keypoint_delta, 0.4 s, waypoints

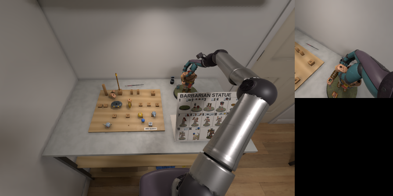R 262 556 715, -40 91 -8, -24 -2 97, 21, tips 15 27 124, 23 64 125, 6 62 125, -10 43 56, -22 41 51. Base. Camera 760, 0 75 66, 100 0 0

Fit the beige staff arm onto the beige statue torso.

R500506500498499515505500486t502524492i499487496m499489495r500500500l500500500 B500500500
